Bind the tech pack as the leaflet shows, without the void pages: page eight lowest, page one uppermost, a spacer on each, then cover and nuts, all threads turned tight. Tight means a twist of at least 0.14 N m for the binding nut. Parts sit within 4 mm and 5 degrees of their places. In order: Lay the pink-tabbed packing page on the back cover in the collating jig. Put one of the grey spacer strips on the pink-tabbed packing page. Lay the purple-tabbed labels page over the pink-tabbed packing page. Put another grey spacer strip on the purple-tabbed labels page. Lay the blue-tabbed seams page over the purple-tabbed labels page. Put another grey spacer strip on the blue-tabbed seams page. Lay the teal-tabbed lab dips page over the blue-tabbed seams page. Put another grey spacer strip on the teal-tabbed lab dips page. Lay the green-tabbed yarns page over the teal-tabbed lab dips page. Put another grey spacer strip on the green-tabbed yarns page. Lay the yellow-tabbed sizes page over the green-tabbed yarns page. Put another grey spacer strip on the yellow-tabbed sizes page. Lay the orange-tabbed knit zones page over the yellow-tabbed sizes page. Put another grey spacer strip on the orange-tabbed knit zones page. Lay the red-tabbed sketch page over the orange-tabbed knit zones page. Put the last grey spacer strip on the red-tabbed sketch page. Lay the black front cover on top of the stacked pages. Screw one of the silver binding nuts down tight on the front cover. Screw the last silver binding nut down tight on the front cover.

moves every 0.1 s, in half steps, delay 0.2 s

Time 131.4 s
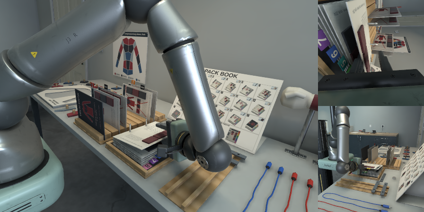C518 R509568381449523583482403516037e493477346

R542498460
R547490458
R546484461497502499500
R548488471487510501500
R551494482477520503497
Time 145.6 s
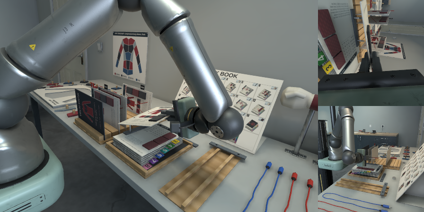C518 R511555385444523579478403512006e488472351

hold
hold
hold
R502502499502498499500
R502506499
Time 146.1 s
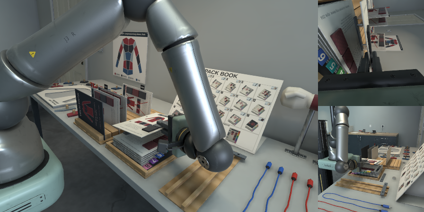C518 R509561381448514585490401510006e493477345

R502510499
R500512500499500498500
R500512500497500497500
R498510501495500493500
R498508501492500492500
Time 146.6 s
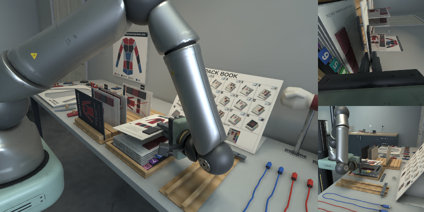C518 R509563381448514584489401509006e494478345

R498510501492500491500
R498508501492500492500
R498506501
R500502500499500498500
hold
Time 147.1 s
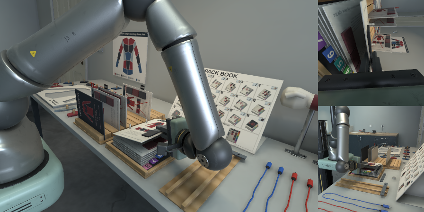C518 R509566381449522583483403516006e492476346

hold
R500500500
R500500500500500500515
hold
hold
hold
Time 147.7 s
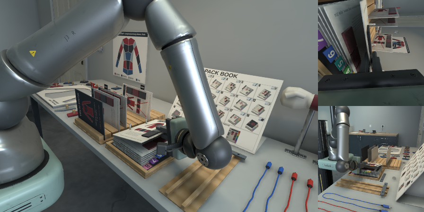C518 R509566381449523583482403516010e492476346

R500500500500500500514
hold
hold
hold
R509500492
R520500481
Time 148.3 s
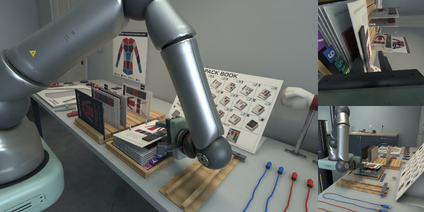C518 R509566381449523583482403516036e492476346

R534500468
R542498460
R545490459
R546484461498502501500e508508464
R552488473488510503500e500498470
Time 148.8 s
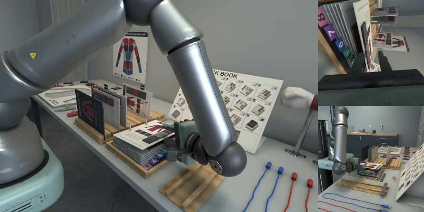C518 R516566375449523583482403516036e495479343

R557496486476518504497
R563504504465526504500
R566512511458534503500
R568516516451540503500
R570520522448542505500
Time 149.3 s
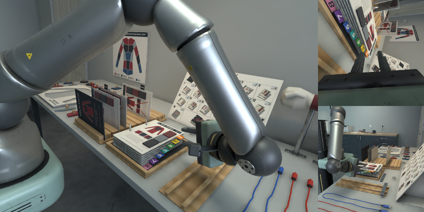C518 R531564369459536584488407534032e494478339

R572524526444544507500
R570526526441546506500
R568524527441546504500
R566524526441546506500
R561524526443546505500
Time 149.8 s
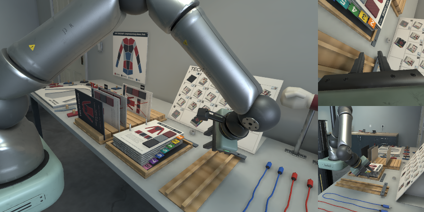C518 R550570375486574566514435575032e488472353

R557522526445544504500e490538598
R550520524448540505500
R544518522452536505500
R535514515460530504500
R526512510468522503500
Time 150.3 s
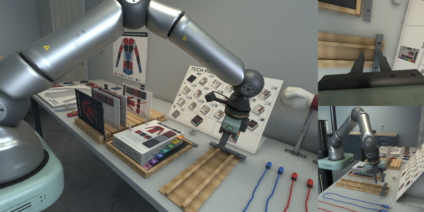C518 R566575382500597523551480584032e485480377

R514508507482512499500
hold
R502498499500502500500
R502500499
hold
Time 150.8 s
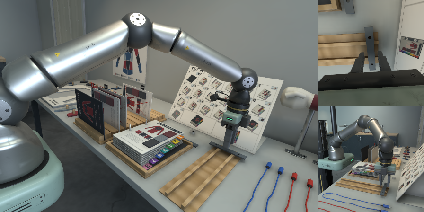C518 R572578384500600500565500576032e486491387

hold
hold
R498516501
R497528499
R500526500
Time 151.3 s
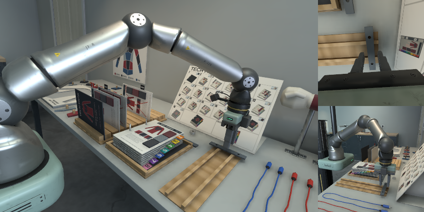C518 R572578384500600500566500575032e486491387

R500516500
hold
hold
R500500500499500498468
hold
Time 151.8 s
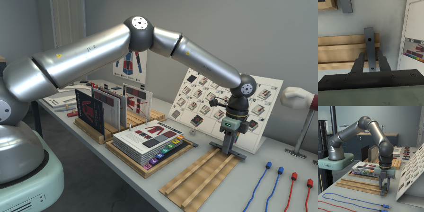C518 R572583384500600500566500575032e487493388

hold
hold
hold
hold
R500486500
R496472502501496502500
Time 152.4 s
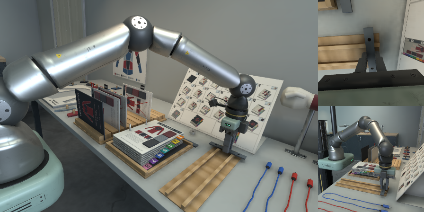C518 R572583384501600500566500575019e487493388

R475460508503486503500
R452456516503472503500
R426452521506458504500
R409456522506448504500e434426498
R395462519506440504500
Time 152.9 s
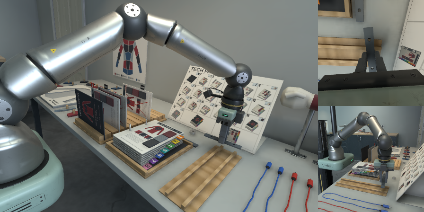C518 R564574387499600502553499585019e482485387

R382470518503434503500
R374478515503430501500
R369484515504428498500
R369490510504428498500
R372494507504428498500
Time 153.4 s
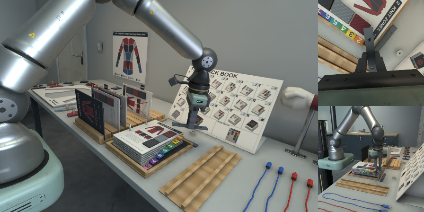C518 R533565392495600505495495600019e461463383

R379496508504432498500
R389498506503440497500
R408500505501450497500
R430500504501460497500
R462500503500478500500
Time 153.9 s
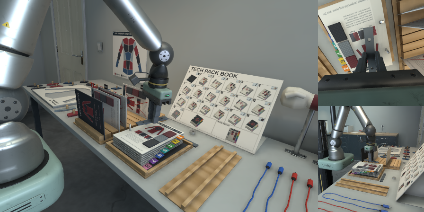C518 R501564394495600506438493578019e440448367

hold
hold
R502500499500500500500
R500500500
R492502508
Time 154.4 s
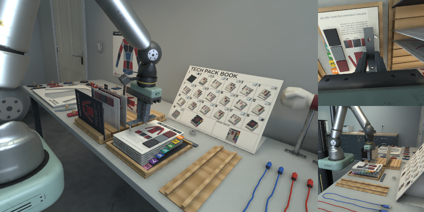C518 R494564394495600505427493568019e436445362

R486504513
R487504514501500502500
R488504512
R492506508
R497508503
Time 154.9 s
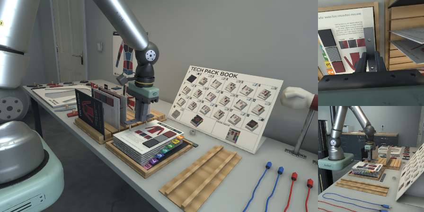C518 R491565397494600505427492568019e435445363

R500512500
R499516498
R500522500
R500526500
R500522500
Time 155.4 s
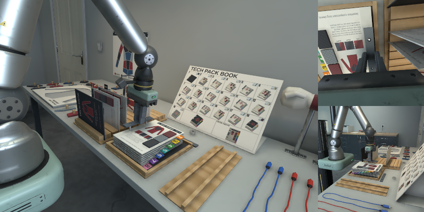C518 R490568397494600505427492568019e436446364

R502514499
R500508500
hold
hold
hold
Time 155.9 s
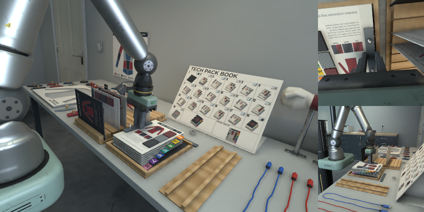C518 R490573397494600505427492568019e439448368

R500500500500500500510
R500500500500500500506
hold
hold
hold
hold
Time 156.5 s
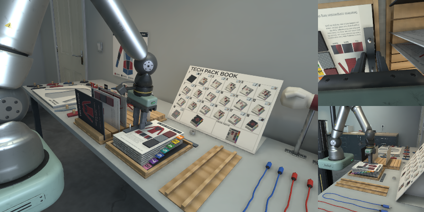C518 R490573397494600505427492568025e439448368

R502480499
R503458497
R503432497
R503416497502498499497
R496412500504484498500
R484416503506468499500
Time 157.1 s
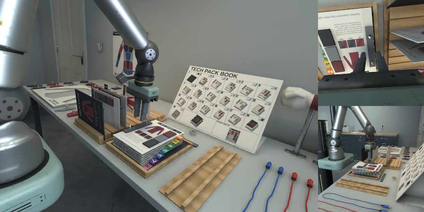C518 R491562397494600506427492568023e435445362

R472426510508454499500
R461438517512444497497
R452452525512436497500
R443464529514432496500
R436476534514430496500
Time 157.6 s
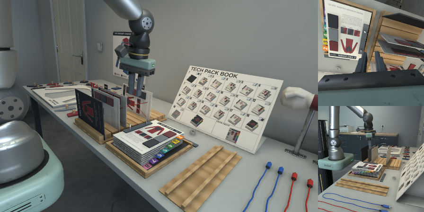C518 R484541399493599512406490534019e426441344

R431486536514428496500
R430498539514430496500
R430504539514432496500
R432506538512434497500
R438508533511440495500
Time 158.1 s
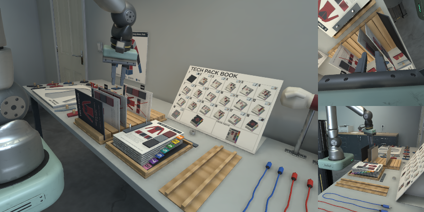C518 R466537409487598518406494467019e422441335

R448510527509450496500
R459510522508462499500
R478506514504478500500
hold
hold
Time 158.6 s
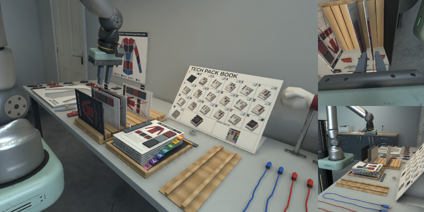C518 R452539417482596519432501427019e422441337

hold
R500516500500500500500
R500534500
R500550500499500498500
R500556500
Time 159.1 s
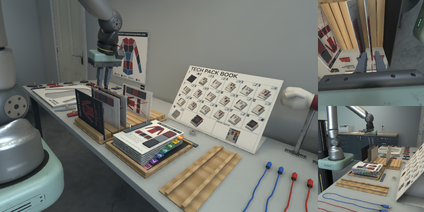C518 R451542417481596519433501426019e422441338

R500554500
R502544499500500500496
R503528501498500501500
R501516502
R501506502499500503500
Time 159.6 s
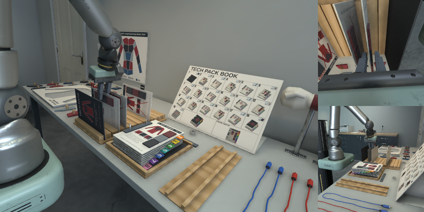C518 R451555417482597518433501426015e424441347

R500502500
R501500502500500500500
R500500500500500500485
hold
hold
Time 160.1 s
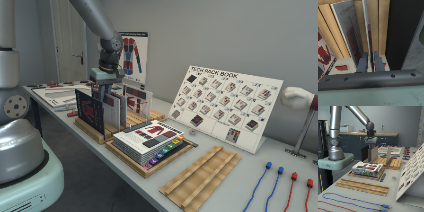C518 R451556418481597517433500426015e424442350

hold
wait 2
R500484500
R500466500
R500440500
R503420497501500502500
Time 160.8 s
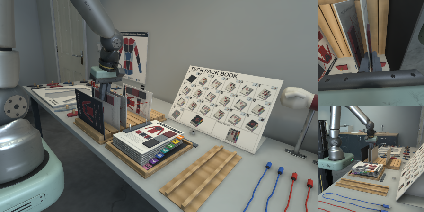C518 R452554417480597517433500426006e424441349

R517422484502508514500
R536434467504516529500
R555446455507520543500
R565454444509526551500
R573464438507530558500
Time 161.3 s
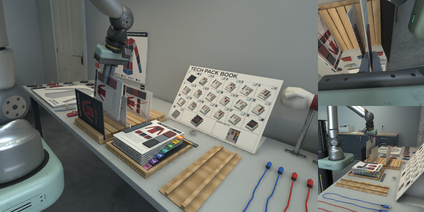C518 R457535412468592522428491431006e423441338

R580474433506534560500e559516597
R586484431505536563500e585530616
R584494433505536563500
R585506435503538564500
R581518441501538563500e641568539
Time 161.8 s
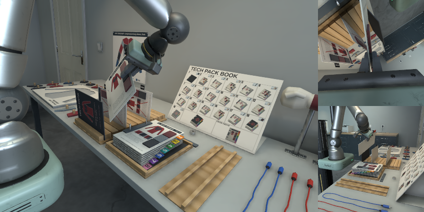C518 R478527395434562543425453453006e436444357

R571532452497538558500e631558481
R564544462493538555500e613546443
R556558474489538550500e597548437
R552576484485538550500e587554445
R543586494479536548500e576554450
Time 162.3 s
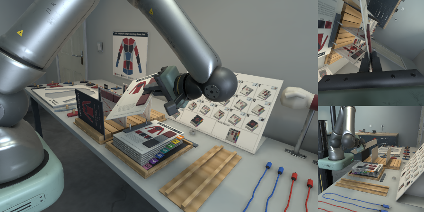C518 R498534381431524568450417478006e470460361

R535588500477530543500e563550449
R524582505478524535500e547542453
R518570505481520528500e536534458
R511544504487512516500e520520472
hold
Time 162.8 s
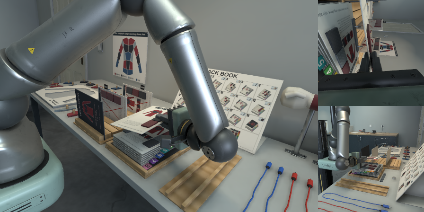C518 R508557381445513582485401505006e490474347

R501504502
R500500500
hold
R500502500500502500500
R503506501
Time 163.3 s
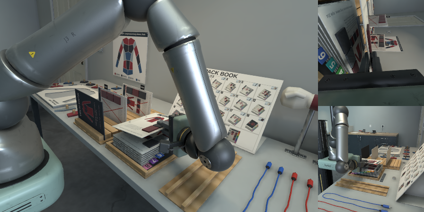C518 R509561381447514584490401510006e493477344

R504510500
R502512499
R498510501498500496500
R498506501492500491500
R499504503489500490500
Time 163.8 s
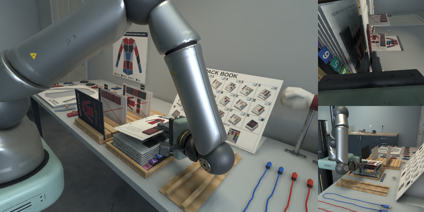C518 R510563381448514584489401510006e494478343

R499504503492500492500
R498504501496500495500
R498500501
hold
hold
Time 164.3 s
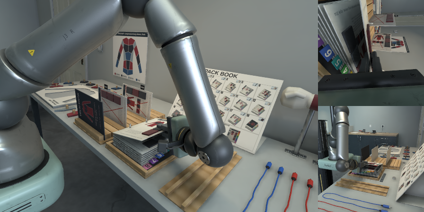C518 R509564381449523583482403516006e492475345

R500500500500500500515
hold
hold
hold
R500500500500500500514
hold
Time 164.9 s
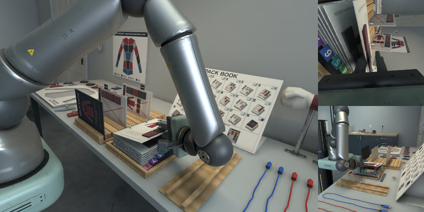C518 R509564381449523583482403516021e491475345

hold
hold
R509500492
R520500481
R532500469
R542498462
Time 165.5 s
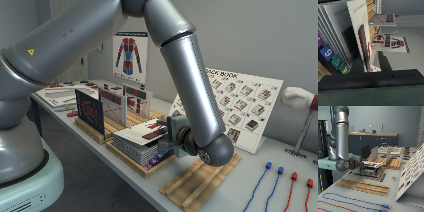C518 R510564381449523583482403516036e492475345

R545490459
R544482461498502501488
R545482483490512502500
R548486510480522504476
R545490533469528505500
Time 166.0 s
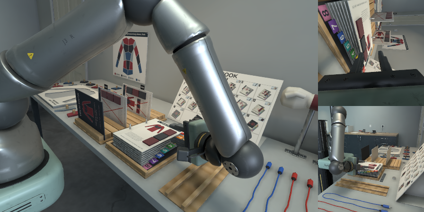C518 R521562371450524583482403517035e495479339

R545494548459534507489
R542498558453542507500
R541502565451546508500
R536508567449546507500
R531514567445546508500
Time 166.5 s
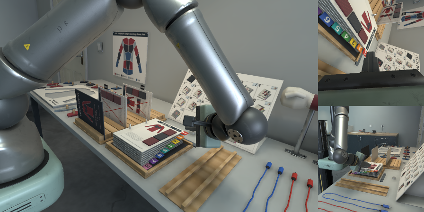C518 R533560380472548583497413550000e486469348

R522522562443546509500
R514530557442546507500
R503538549442544507500
R494546537444542507500
R486554523446538506500
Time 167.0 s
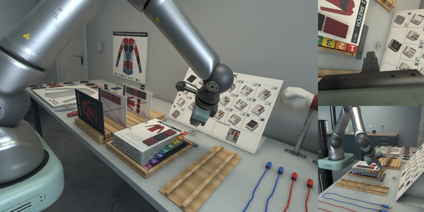C518 R541565397497584554533450580000e470461366

R479554511449532507500
R478550505455526506500
R479542502466522506500
R487524499480512504500
R495508498492504501500
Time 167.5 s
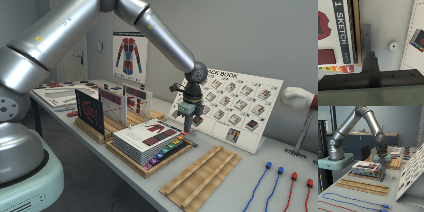C518 R537578403502600509562492578000e461469391

hold
hold
hold
hold
R500514500
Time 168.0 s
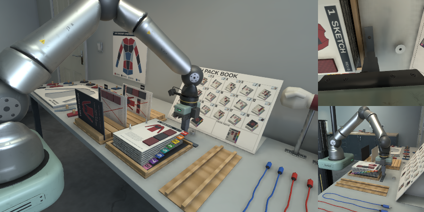C518 R535581403500600500567500575000e460473396

R500526500
R500524500
R500514500
R503508501
R505504507
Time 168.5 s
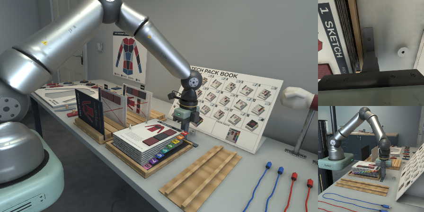C518 R535585403500600500566500575000e461474397

R508504509
R510504513
R512504512
R512504512
R511504510
